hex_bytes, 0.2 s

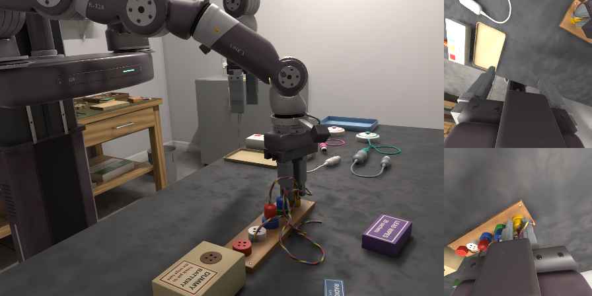R 121 301 671, 3 100 -3, 82 -1 57, 21. L 46 159 868, 0 100 0, -38 0 -92, 94. Camera 341, -2 29 96, 100 6 0

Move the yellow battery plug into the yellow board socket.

8017FF800800800800FF47FA7FF7FE800800800000
